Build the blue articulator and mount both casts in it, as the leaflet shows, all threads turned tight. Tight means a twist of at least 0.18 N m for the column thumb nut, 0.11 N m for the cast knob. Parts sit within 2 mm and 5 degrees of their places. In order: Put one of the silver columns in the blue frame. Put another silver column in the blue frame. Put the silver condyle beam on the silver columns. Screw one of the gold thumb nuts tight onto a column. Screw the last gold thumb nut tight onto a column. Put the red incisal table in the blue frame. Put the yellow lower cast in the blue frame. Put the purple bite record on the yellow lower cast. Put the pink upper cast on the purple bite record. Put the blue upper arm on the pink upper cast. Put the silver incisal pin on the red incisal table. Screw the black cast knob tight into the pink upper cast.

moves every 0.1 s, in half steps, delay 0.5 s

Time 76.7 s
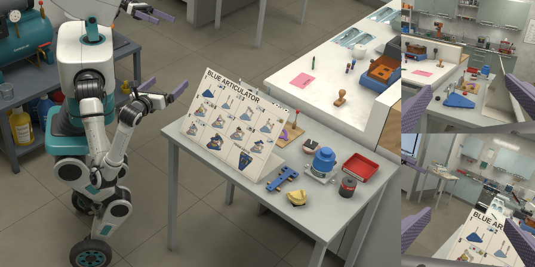C541 R488769635545507589588477457128e431834572 L478774761585507447452468419128e376829797

hold
R500494500 L500496500
R500482500e500482500 L500482500e500482500
R500466500e499466502 L500466500e500464500
R500454500e501454498 L500454500e501454503
R500450500e505450493 L500450500e504452508
R500454500e504454495 L500452500e502454505
R500460500e500460500 L500458500e500460500
R500462500e499462504 L500462500e499462497
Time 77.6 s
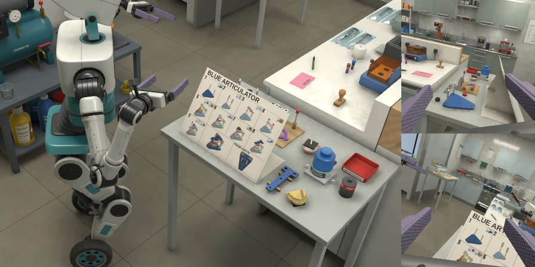C541 R488766635545507589588477457128e431833572 L478771761585507447452468419128e376828797

R500464500e499464504 L500464500e499464496
R500472500e493470508 L500472500e495470490
R500486500e493484508 L500486500e495482490
hold
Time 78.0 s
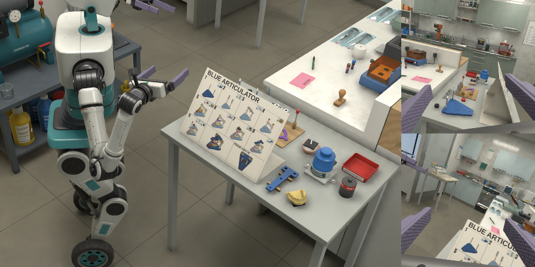C541 R488756635545507589588477457128e432822571 L478760761585507447452467419128e376817799

hold
hold
hold
B501500499
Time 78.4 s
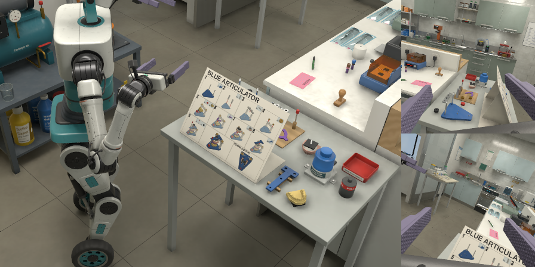C541 R488749635545507589588477457128e431814572 L478753761585507447452468419128e376809798

B508500490
B521500474
R504502499 B533499458
L509502499 B538498452
L503500497 B533498458
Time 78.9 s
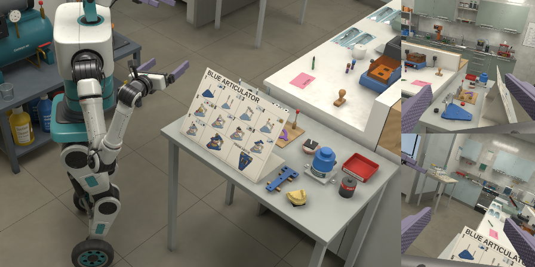C541 R488749635545507589588477457128e431814572 L478753761585507447452468419128e376809797

B521499474
B507500489
L492498504 B499500491
B497500482
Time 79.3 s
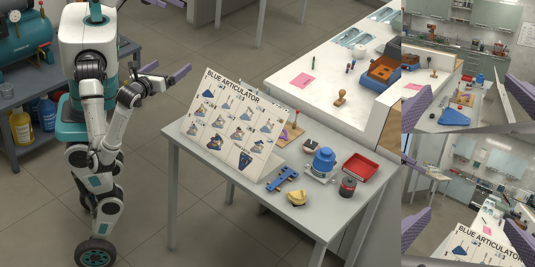C541 R492748629552507585584477451128e431814571 L491753756581507441446468422128e392809799

L501500498 B499500470
B500500460
L503500499 B501500450
R498500499 B500500442
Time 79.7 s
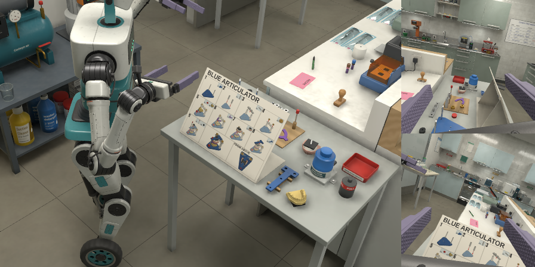C541 R498749621559507581580477444128e431814569 L509754747575507434439467427128e413809800

R499500497 B500500435
B500500430
B500500426
L501500498 B500500423
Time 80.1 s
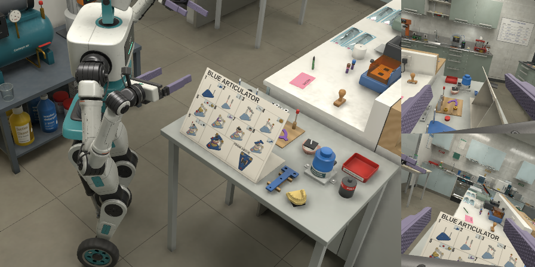C541 R492749614565507575575477437128e421814568 L512753739569507428434467433128e422809799

B500500422
B500500422
B500500424
B500500428
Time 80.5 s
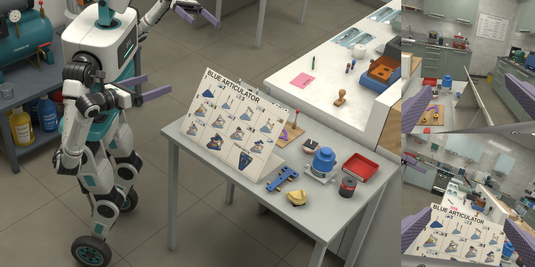C541 R477749599579507561561477424128e398814568 L522753718554507416422468447128e444809795

L499500502 B500500434
B500500440
B500500447
B500500456
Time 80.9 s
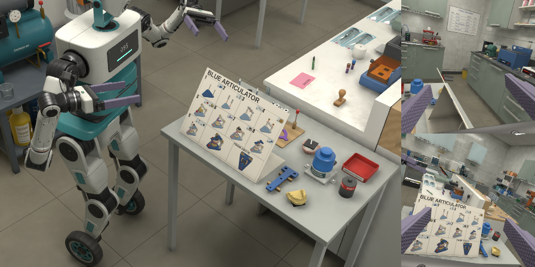C541 R455749586591507541541477412128e372814574 L527753690533507406411468467128e470808783

B500500466
R502500501 L501500503 B500500476
B500500487
R502500501 L501500503
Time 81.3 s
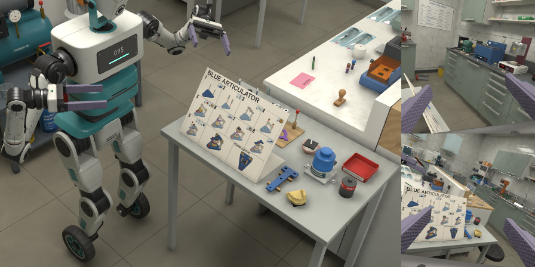C541 R435749578597507521522477405128e350814584 L526753666513507401406468486128e490809769

hold
hold
hold
hold
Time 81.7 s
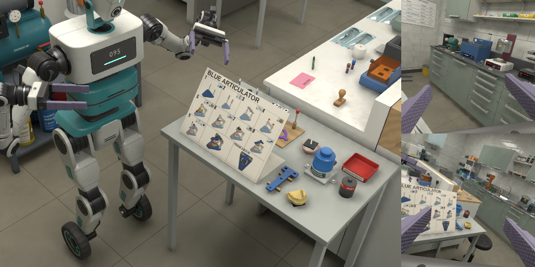C541 R423749576599507511512477403128e340814591 L524753653502507400405468496128e499809759

L498498499
L495496496497504501500
L490492492496508505500
L483486490494510506500
L478480486490514509500e511494498
L472474484489518513500e513492498
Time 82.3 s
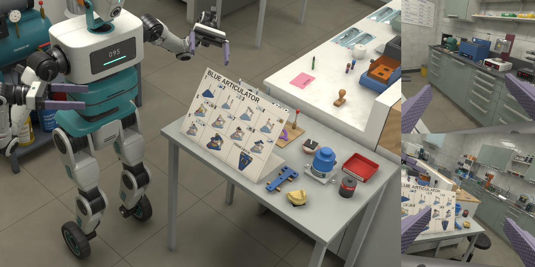C541 R423749576599507510511477403128e339814591 L524753653501507400405468497128e499809759

L470470483488520515500e517490493
L468464482485522518500e520492492
L470460483484524522500e522490491
L472456484484526526500e525488490
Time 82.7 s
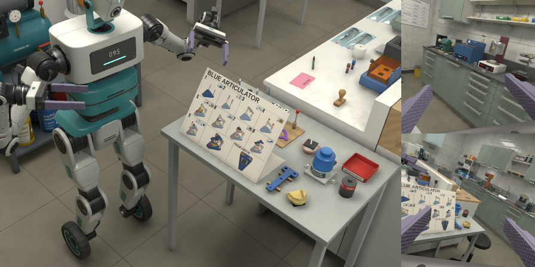C541 R423749576599507510511477403128e339814591 L521752651496504400406465502128e500809758

L478454484485526531500e525486490
L487450483485524535500e527484489
L498450482485524541500e527482489
L512452479488522545500e529478491
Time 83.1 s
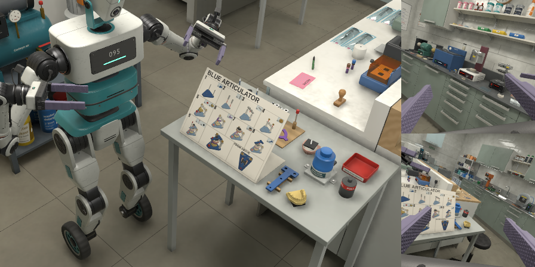C541 R423749576599507510511477403128e339814591 L515745647481493402413455520128e504807757

L526458473491518550500e527476490
L543466469494514553500e527476490
L560480462499510557500e526474492
L576496453504506559500e525468494
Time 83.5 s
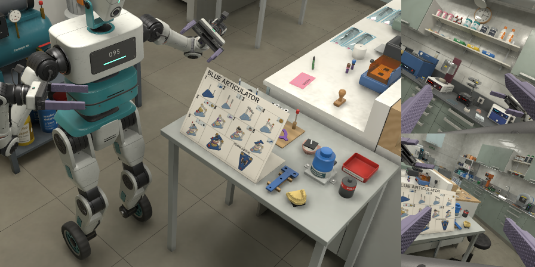C541 R423749576599507510511477403128e339814591 L510736644467479408428443539128e510803754

L593514446511500563500e525466494
L608538441517494566500e524462498
L617566440523490566500e522462499
L626596445528484565500e519460500
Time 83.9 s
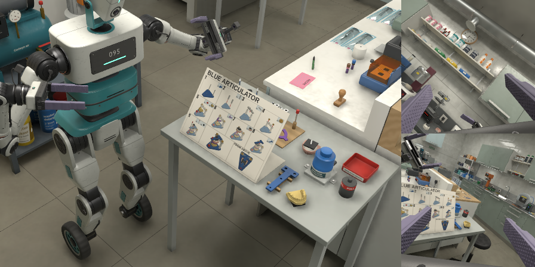C541 R423749576599507510511477403128e339814591 L515726638466457416464424554128e516798752

L631624455534480565500e516460503
L632648470541474563500e515456505
L635658495546466557500
L635640521550460533500e514454503
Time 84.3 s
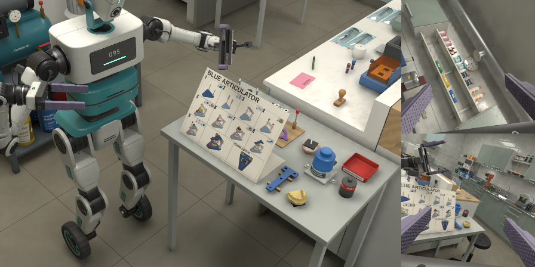C541 R423749576599507510511477403128e339814591 L535729626487452413504412548128e522790750

L625606536555460501500e511464498
L608582536553470476500e511486487
L597568532551482465500e512502479
L587564529549490462500e512506477
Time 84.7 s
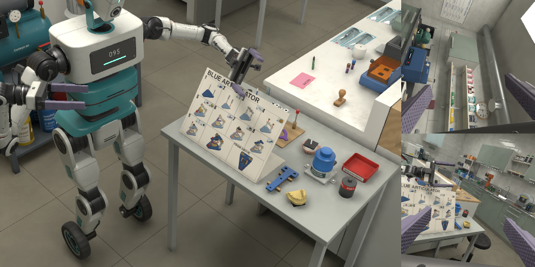C541 R423749576599507510511477403128e339814591 L563755616518476405542414529128e526782751

L572554543552492468500e510490484
L559568561560494475500e508482490
L554582568564500480500e508480490
L540594574567504490500e507482492
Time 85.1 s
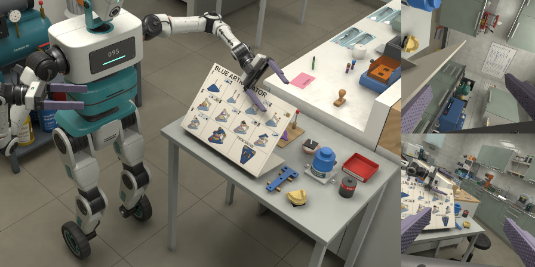C541 R422749577599507510511477403128e339814591 L587776624546520414545411503128e529769752

L521592573564506499500e504484495
L522538569555510494500e503480497
L512526574554514498500e506474494
L507524575551514501500e503478499
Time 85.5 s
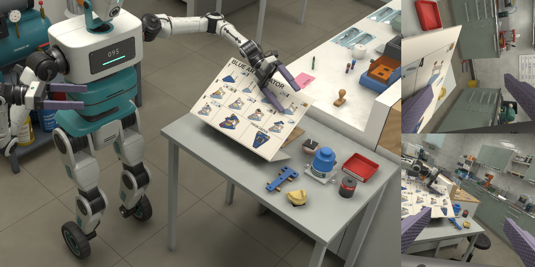C541 R422749576599507510511477403128e339814591 L603784632558539428522408468125e532767747

L504522573547516504500e503478499
L499518570544516507500e503480499
Re499500502 L494512566540516508500e501480498
L491508561535518508500e498484499
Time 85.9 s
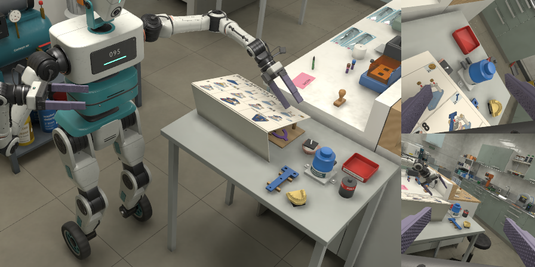C541 R423749576599507510511477403128e339814591 L610800648559564450513432428128e533763746

L490504558531518509500e498486499
L488504553526516509500e498486499
L486502546522514510500e497484501
L486500540519512511500
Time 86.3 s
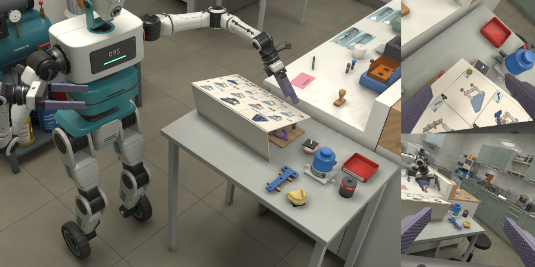C541 R423749576599507510511477403128e339814592 L611805664552580470504462408128e533758746

L488500534516512510500
L490500528513510507500
L492500523511506506500
L493498514507504505500e501492496
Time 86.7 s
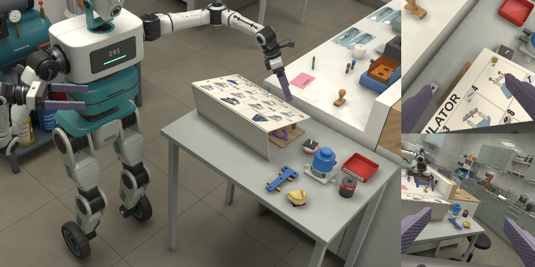C541 R423749576599507510511477403128e339814592 L609806677543589484493485401128e533755746

L495498509505504504500e497490501
hold
hold
hold
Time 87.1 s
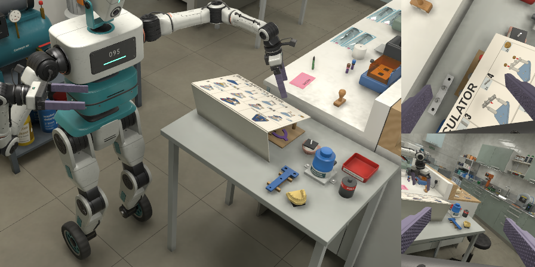C541 R423749576599507510511477403128e339814591 L606806684536593491485497401128e533753746

L498526499499502497460
L496552501499506496460
L495572502498508495460
L496576501498508493500
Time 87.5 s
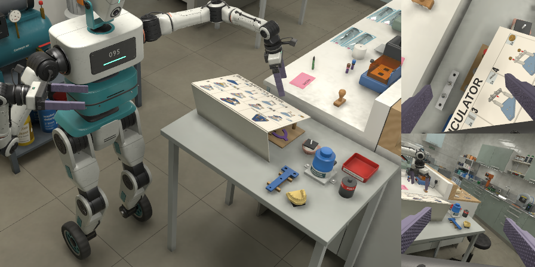C541 R423749576599507510511477403128e339814591 L605806687534594494482500402128e533752746

L496566501498508495500
L492562510504504499460
L495564520512502502460
L496558518515502505467
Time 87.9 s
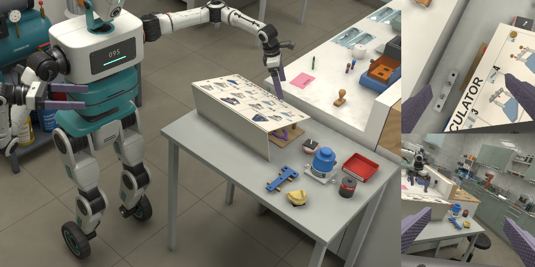C541 R423749576599507510511477403128e339814591 L605811687535593493480500402128e532754748

hold
L492552516
hold
hold
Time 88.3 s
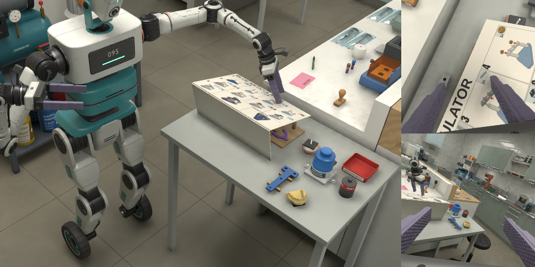C541 R421749576599507510511477403128e339814591 L604819685540590484475494403069e529756752

L492538516
L492524516
L493508513
L495492507
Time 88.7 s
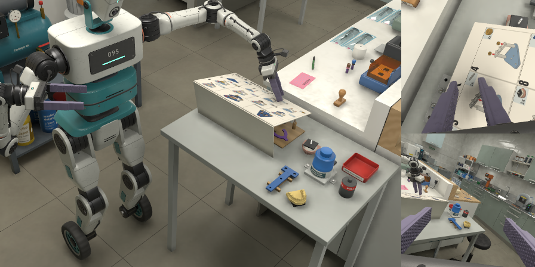C541 R422749576599507510511477403128e339814591 L605820685541590485475495403036e529756753

L497478503
L500466500
L500462500
L500464500
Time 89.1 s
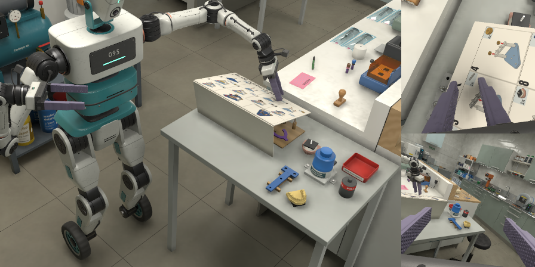C541 R422749576599507510511477403128e339814591 L604820686540591487475497403036e529756753

L500466500
L500470500
L500482500
hold
